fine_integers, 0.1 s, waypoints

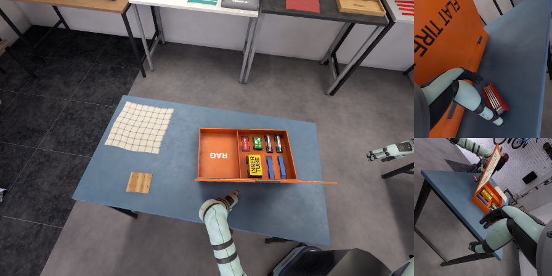R 459 -321 162, 5 7 -100, 64 76 9, 44, tips 13 11 104, 18 68 105, 3 67 105. L 679 252 40, 0 0 -100, -18 98 0, 81, tips 13 11 103, 18 -89 104, 3 -90 106. Base. Camera 615 431 879, 39 -30 -87, -58 -81 2
45896,-32141,16170,10634,29243,1326,4412,1251,1081,10429,1807,6787,10502,295,6720,10516,67866,25175,3989,2909,-31270,15,8060,1288,1057,10324,1792,-8873,10438,334,-8959,10551,0,0,0

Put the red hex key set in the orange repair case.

45962,-32077,16196,10603,29278,1367,4378,1255,1068,10428,1804,6803,10503,297,6724,10512,67860,25261,2759,2844,-31299,2,8060,1315,1088,10315,1787,-8902,10450,337,-8981,10548,9,53,-7
